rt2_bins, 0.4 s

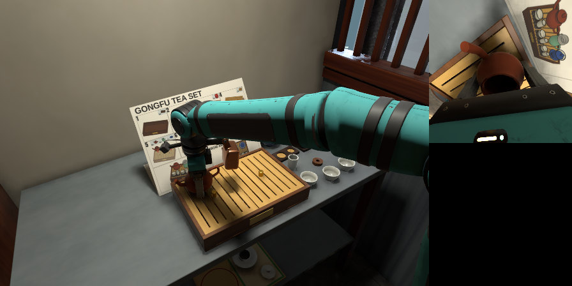R 648 221 871, 1 0 -100, 96 -29 1, 85. Camera 76 397 1425, 76 -32 -57, -42 -90 -6

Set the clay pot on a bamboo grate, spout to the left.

0 128 128 127 128 128 128 29
